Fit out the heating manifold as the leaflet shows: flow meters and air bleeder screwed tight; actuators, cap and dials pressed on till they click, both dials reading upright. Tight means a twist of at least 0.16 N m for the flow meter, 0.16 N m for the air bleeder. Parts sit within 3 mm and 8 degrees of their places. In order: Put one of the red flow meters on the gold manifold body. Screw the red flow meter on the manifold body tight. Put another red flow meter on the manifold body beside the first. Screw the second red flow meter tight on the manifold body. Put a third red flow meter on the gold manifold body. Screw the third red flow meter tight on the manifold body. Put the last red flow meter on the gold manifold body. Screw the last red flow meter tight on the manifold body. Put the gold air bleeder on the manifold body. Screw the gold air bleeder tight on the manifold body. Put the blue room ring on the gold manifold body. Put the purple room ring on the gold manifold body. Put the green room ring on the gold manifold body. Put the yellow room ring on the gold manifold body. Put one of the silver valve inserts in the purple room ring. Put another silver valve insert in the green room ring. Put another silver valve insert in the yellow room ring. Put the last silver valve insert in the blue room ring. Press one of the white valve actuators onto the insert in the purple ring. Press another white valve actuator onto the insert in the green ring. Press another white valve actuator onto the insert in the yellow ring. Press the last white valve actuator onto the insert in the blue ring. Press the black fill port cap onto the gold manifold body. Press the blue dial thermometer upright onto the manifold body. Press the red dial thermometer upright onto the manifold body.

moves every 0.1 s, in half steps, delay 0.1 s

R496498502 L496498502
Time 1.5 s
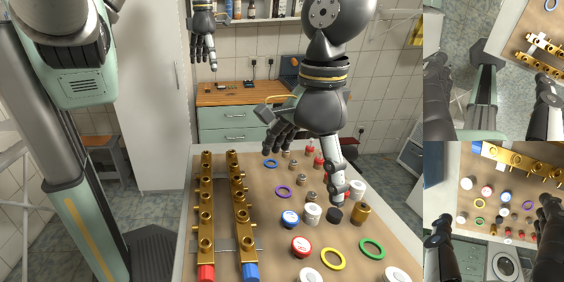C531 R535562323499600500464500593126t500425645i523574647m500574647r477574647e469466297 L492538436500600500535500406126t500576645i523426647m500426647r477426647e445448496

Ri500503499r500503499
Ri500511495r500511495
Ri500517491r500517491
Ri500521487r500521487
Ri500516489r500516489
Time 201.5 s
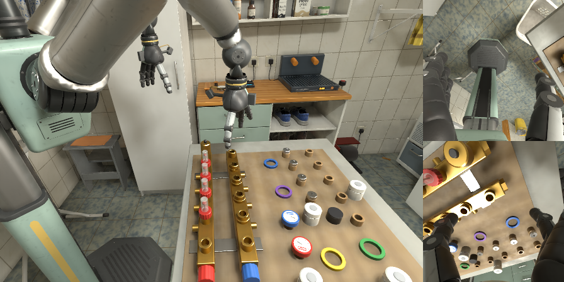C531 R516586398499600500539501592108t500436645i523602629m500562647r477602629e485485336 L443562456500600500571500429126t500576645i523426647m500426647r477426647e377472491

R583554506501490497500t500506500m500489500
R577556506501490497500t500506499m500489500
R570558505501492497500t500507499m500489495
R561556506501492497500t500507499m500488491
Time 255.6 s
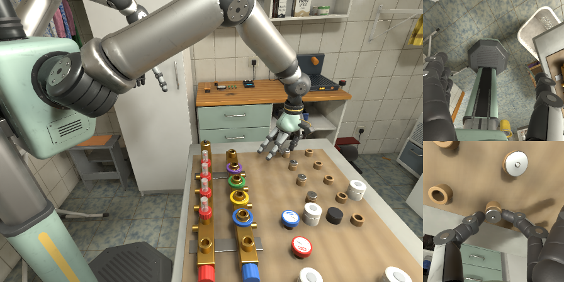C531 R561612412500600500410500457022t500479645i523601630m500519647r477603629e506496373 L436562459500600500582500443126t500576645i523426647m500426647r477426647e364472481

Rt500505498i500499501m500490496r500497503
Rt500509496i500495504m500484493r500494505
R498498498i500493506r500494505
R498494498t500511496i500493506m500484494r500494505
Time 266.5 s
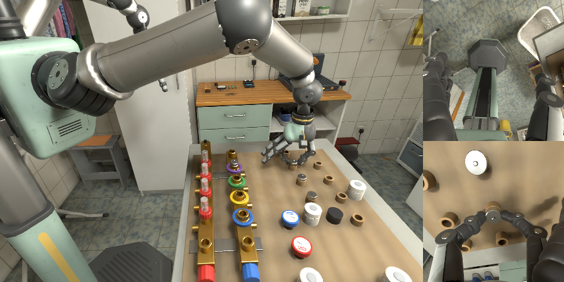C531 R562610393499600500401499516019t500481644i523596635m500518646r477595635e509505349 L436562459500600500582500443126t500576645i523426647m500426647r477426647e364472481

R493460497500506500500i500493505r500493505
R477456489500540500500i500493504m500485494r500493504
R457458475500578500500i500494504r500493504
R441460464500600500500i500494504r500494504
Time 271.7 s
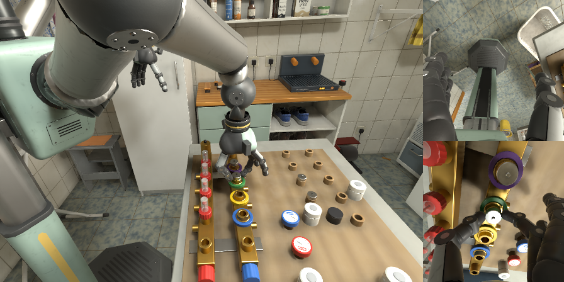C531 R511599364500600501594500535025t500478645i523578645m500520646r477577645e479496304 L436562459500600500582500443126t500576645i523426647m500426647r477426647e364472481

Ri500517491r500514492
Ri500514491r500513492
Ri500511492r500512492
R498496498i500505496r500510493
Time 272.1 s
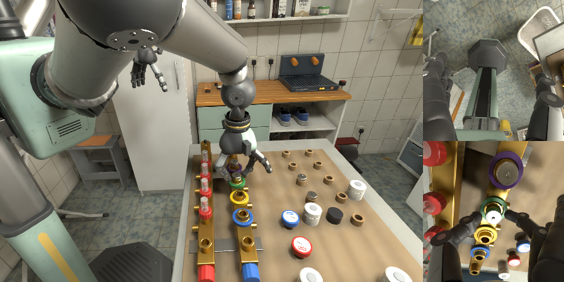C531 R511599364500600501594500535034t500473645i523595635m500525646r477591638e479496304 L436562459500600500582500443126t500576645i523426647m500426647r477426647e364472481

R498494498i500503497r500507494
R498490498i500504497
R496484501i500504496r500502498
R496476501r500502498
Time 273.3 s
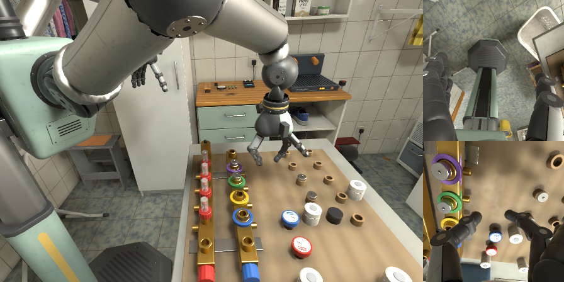C531 R537591369499600500596501527034t500473645i523602629m500525646r477600631e491495316 L436562459500600500582500443126t500576645i523426647m500426647r477426647e364472481

R582532518500508498500e550534558
R576536517500508498500e543528560
R560536513499506496500e533520554
R541534507501504496500
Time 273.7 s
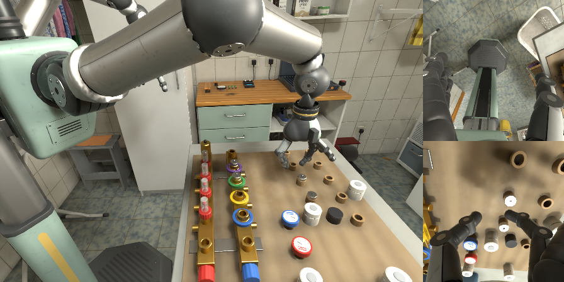C531 R558600374499600499598501520034t500473645i523602629m500525646r477602629e503503332 L436562459500600500582500443126t500576645i523426647m500426647r477426647e364472481

R522522505502502498500
R506508501
hold
hold
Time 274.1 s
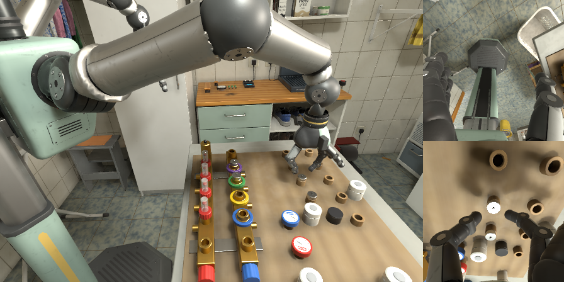C531 R563604375499600499598501519034t500473645i523602629m500525646r477602629e505505334 L436562459500600500582500443126t500576645i523426647m500426647r477426647e364472481

hold
R496512499
R496524499
R498526498
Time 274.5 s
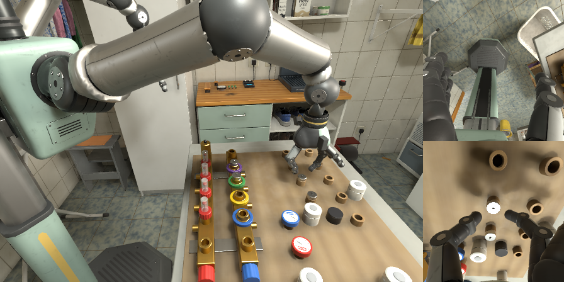C531 R562605375500600500598500519034t500473645i523602629m500525646r477602629e505505334 L436562459500600500582500443126t500576645i523426647m500426647r477426647e364472481

R498522498
R496516499
R496510499
R496504499
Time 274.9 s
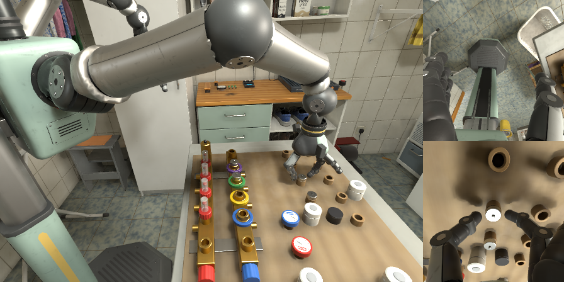C531 R562611375500600500598500519034t500473645i523602629m500525646r477602629e506508335 L436562459500600500582500443126t500576645i523426647m500426647r477426647e364472481

hold
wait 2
Rt500503500m500498500
Rt500505500m500494500
Rm500496500
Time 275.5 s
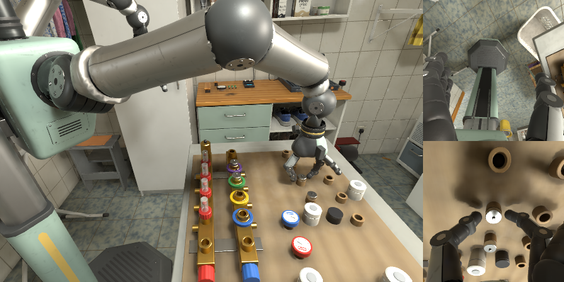C531 R562612375500600500598500519034t500473645i523602629m500525646r477602629e506508335 L436562459500600500582500443126t500576645i523426647m500426647r477426647e364472481

Rt500505500m500496500
Rt500505500m500496500
hold
Rt500501500m500499500
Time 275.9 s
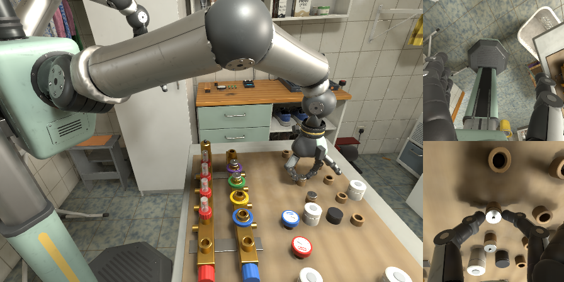C531 R562612375500600500598500519023t500479645i523602629m500520646r477602629e506508335 L436562459500600500582500443126t500576645i523426647m500426647r477426647e364472481

Rt500504499i500498502m500494498r500498502
Rt500508497i500495504m500488495r500494505
Rt500510496i500494505m500485494
R498492498i500494505m500486495r500494505
R496486499t500510497i500494505m500485495r500494505
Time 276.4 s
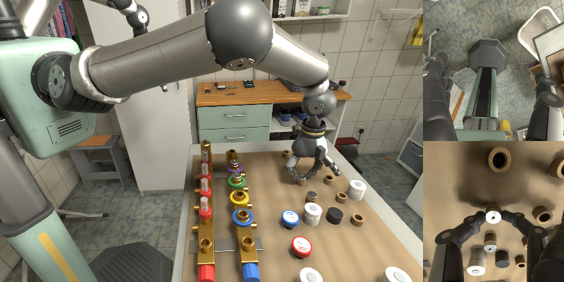C531 R562612375500600500598500519020t500480644i523598632m500518646r477598633e506508335 L436562459500600500582500443126t500576645i523426647m500426647r477426647e364472481

R496476499i500493505r500493505
R496464499i500493504r500493505
R484456493i500493504r500493504
R459452481i500493504r500493504e475474465
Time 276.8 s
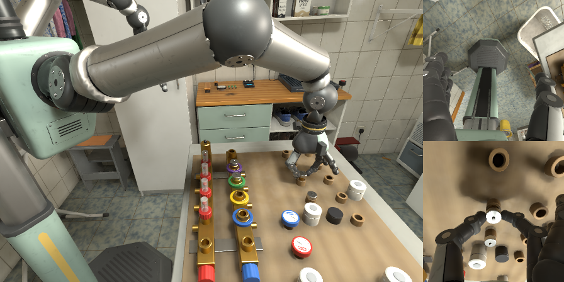C531 R562607375500600500598500519019t500481645i523590638m500518646r477591639e505507334 L436562459500600500582500443126t500576645i523426647m500426647r477426647e364472481

R439456469i500493504e466472448
R430460465i500493504r500494503
R428466463i500493503
R423468460
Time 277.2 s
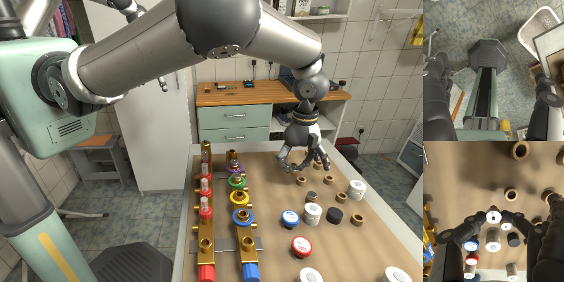C531 R552598369500600500598500519019t500481645i523582643m500518646r477584643e498502323 L436562459500600500582500443126t500576645i523426647m500426647r477426647e364472481

R414470454r500496502
R404472450
R400474449e421454452
R405478452
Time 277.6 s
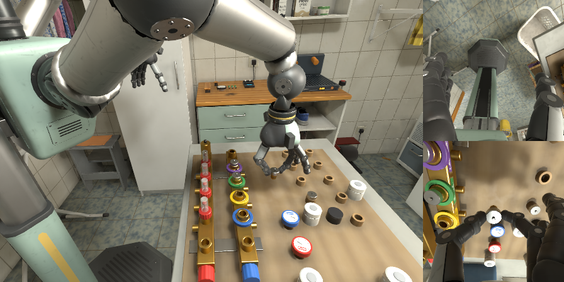C531 R534592360501600500598499519019t500481645i523577645m500518646r477579645e484493310 L436562459500600500582500443126t500576645i523426647m500426647r477426647e364472481

R412484455
R428496463
R449508473
R470512484
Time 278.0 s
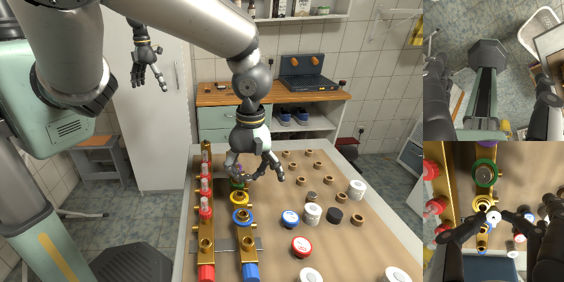C531 R515590350501600500598500518019t500481645i523577645m500518646r477578645e467487301 L436562459500600500582500443126t500576645i523426647m500426647r477426647e364472481

hold
hold
hold
hold
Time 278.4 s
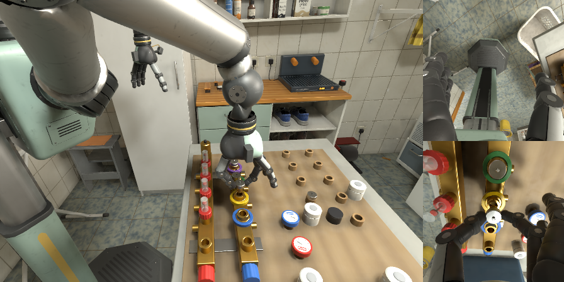C531 R511592348500600500598500518019t500481645i523577645m500518646r477578645e465486300 L436562459500600500582500443126t500576645i523426647m500426647r477426647e364472481

R496500499
R496504499
R498508500
R498508500
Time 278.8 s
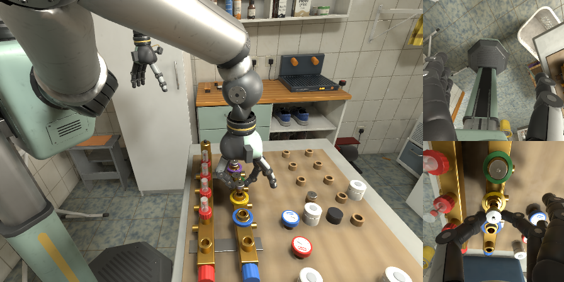C531 R511592348500600500598500519019t500481645i523577645m500518646r477578645e465487300 L436562459500600500582500443126t500576645i523426647m500426647r477426647e364472481

R498508498
R498508498
R498508498
R496506501
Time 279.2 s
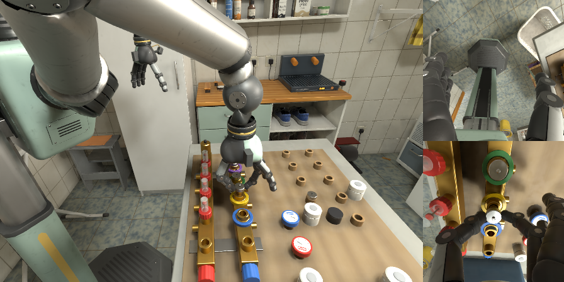C531 R511595348500600500598500518019t500481645i523577645m500518646r477578645e466488300 L436562459500600500582500443126t500576645i523426647m500426647r477426647e364472481

R496508501
R498508498
R498508498
R498506498
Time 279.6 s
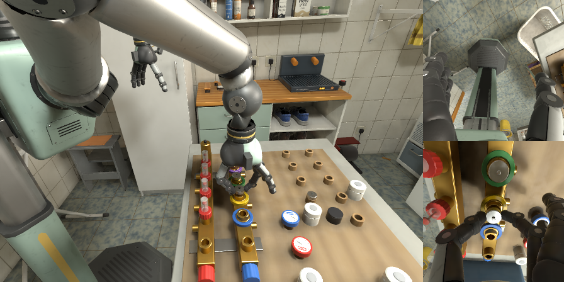C531 R511597348500600500598500519019t500481645i523577645m500518646r477578645e468489300 L436562459500600500582500443126t500576645i523426647m500426647r477426647e364472481

R496506499
R496508499
R498508500
R498498498
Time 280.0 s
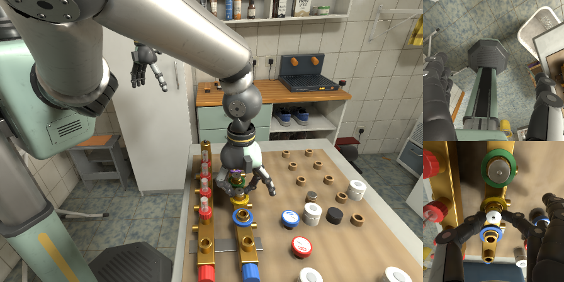C531 R511599348500600500598500519019t500481645i523577645m500518646r477578645e468489300 L436562459500600500582500443126t500576645i523426647m500426647r477426647e364472481

hold
hold
hold
hold
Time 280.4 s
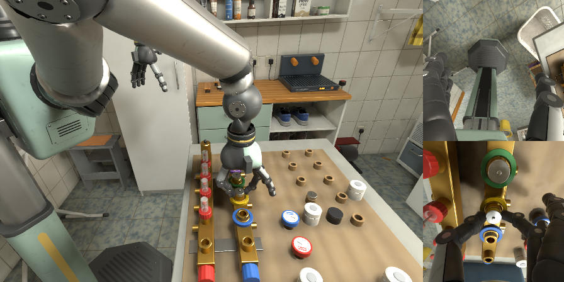C531 R511599348500600500598500519019t500481645i523577645m500518646r477578645e468489300 L436562459500600500582500443126t500576645i523426647m500426647r477426647e364472481

hold
Rt500509497m500487496
Rt500504499m500494498
R498498500t500499500m500500501
Rm500501500
Rt500499500
Rt500499500m500501500
Rt500498500i500503499m500502500r500503499
Rt500494500i500507497m500506500r500507496
Rt500494500i500515492m500505500r500514492
Rt500496500i500516490r500517489
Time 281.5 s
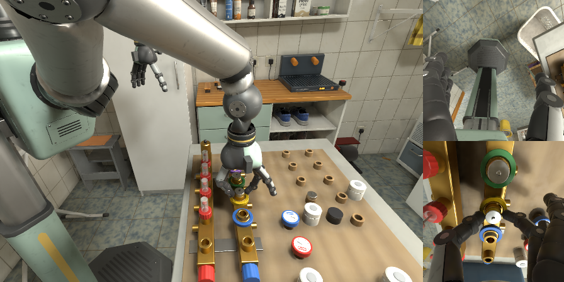C531 R511599348500600500598500518027t500477645i523580644m500522646r477581644e468489300 L436562459500600500582500443126t500576645i523426647m500426647r477426647e364472481

Ri500515490
Ri500510493r500510492
Ri500507495r500507495
R496494499i500504497r500505496
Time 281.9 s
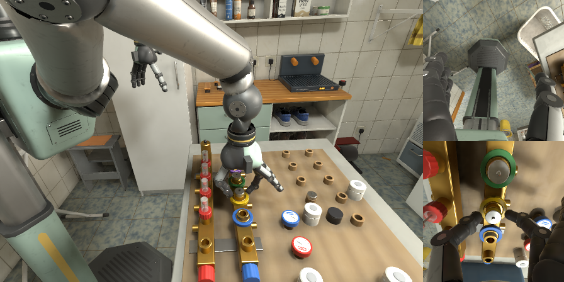C531 R511599348500600500598500519034t500473645i523599632m500525646r477599632e468489300 L436562459500600500582500443126t500576645i523426647m500426647r477426647e364472481

R496490499i500502498
R498484498
R498476500i500501499
R515464503500494500500i500503497
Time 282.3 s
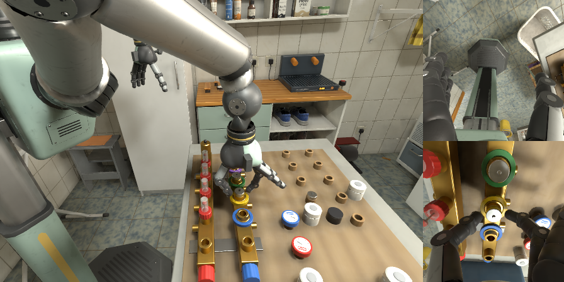C531 R511597348500600500598500519034t500473645i523601631m500525646r477603629e467489300 L436562459500600500582500443126t500576645i523426647m500426647r477426647e364472481

R541454507500486500500
R570464511500480500500i500503497
R589488514500476500500
R600506516500476500500
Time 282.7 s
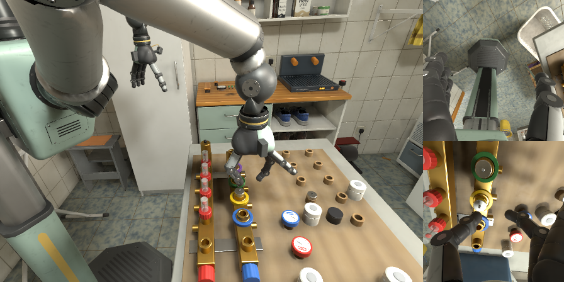C531 R520589349500600500596500527034t500473645i523601631m500525646r477602629e470487303 L436562459500600500582500443126t500576645i523426647m500426647r477426647e364472481

R600516516500476498500
R596524517500478498500
R594528515500478498500
R589534512500478498500
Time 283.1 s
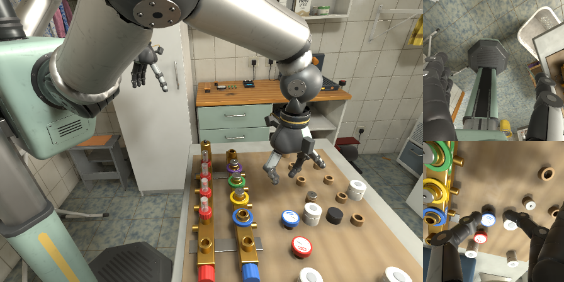C531 R543593353499600500590501544034t500473645i523601631m500525646r477602629e486493312 L436562459500600500582500443126t500576645i523426647m500426647r477426647e364472481

R578538511500480498500e555540551
R560538509502486498500
R538534506501492496500
R517520502499496496500
